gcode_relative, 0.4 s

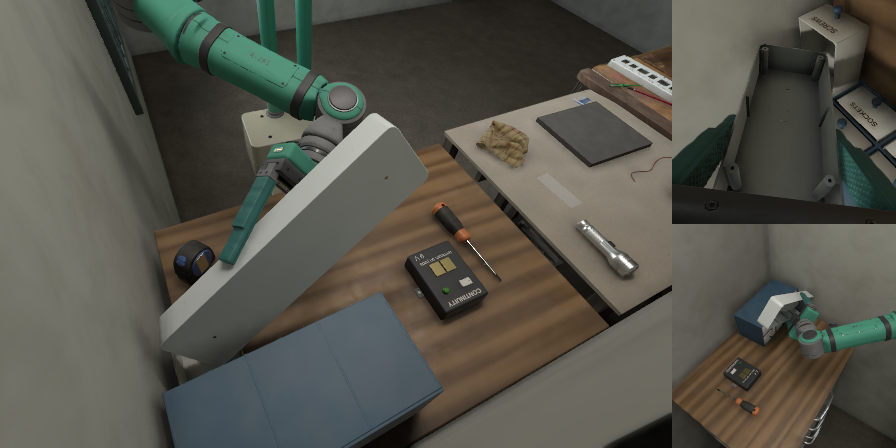R 700 -342 175, 71 -65 -28, 21 58 -79, 102. Camera 955 -360 613, -55 25 -80, 35 94 6

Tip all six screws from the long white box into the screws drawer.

G91 G1 X-24.7 Y-1.2 Z-9.1 A-0.4 B-15.8 C-1.3 S96.0
